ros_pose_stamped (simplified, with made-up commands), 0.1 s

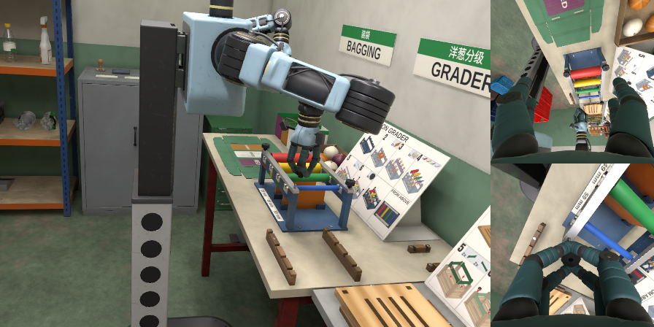R 296 -97 190, 1 0 -100, 81 59 0, 0, tips 19 -5 128, 19 2 128, -19 2 129, -19 -5 129. L 334 370 360, -8 -38 -92, 98 -21 0, 112, tips 19 66 131, 19 -66 131, -19 -66 131, -19 66 131. Base. Camera -127 -1169 620, 22 91 -35, 98 -20 10
right_pose: {position: {x: 0.2964, y: -0.0966, z: 0.1902}, orientation: {x: 0.451, y: 0.892, z: 0.000, w: 0.004}}
right_gripper: {position: 0.0000}
right_thumb: {thumb_x: 0.0195, thumb_y: -0.0050, thumb_z: 0.1283}
right_index: {index_x: 0.0186, index_y: 0.0017, index_z: 0.1284}
right_middle: {middle_x: -0.0186, middle_y: 0.0024, middle_z: 0.1286}
right_ring: {ring_x: -0.0186, ring_y: -0.0046, ring_z: 0.1291}
left_pose: {position: {x: 0.3338, y: 0.3698, z: 0.3600}, orientation: {x: 0.761, y: 0.616, z: -0.155, w: 0.127}}
left_gripper: {position: 0.1117}
left_thumb: {thumb_x: 0.0186, thumb_y: 0.0661, thumb_z: 0.1310}
left_index: {index_x: 0.0186, index_y: -0.0661, index_z: 0.1310}
left_middle: {middle_x: -0.0186, middle_y: -0.0661, middle_z: 0.1310}
left_ring: {ring_x: -0.0186, ring_y: 0.0661, ring_z: 0.1310}
base: {forward: 0.0000, left: 0.0000, turn_left: 0.000}

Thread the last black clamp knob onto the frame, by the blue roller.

right_pose: {position: {x: 0.2853, y: -0.0921, z: 0.1769}, orientation: {x: 0.433, y: 0.901, z: -0.002, w: -0.001}}
right_thumb: {thumb_x: 0.0190, thumb_y: 0.0009, thumb_z: 0.1253}
right_index: {index_x: 0.0186, index_y: -0.0111, index_z: 0.1213}
right_middle: {middle_x: -0.0186, middle_y: -0.0100, middle_z: 0.1215}
right_ring: {ring_x: -0.0186, ring_y: 0.0090, ring_z: 0.1221}
left_pose: {position: {x: 0.3340, y: 0.3696, z: 0.3600}, orientation: {x: 0.761, y: 0.617, z: -0.155, w: 0.127}}
base: {forward: 0.0000, left: -0.0001, turn_left: 0.000}
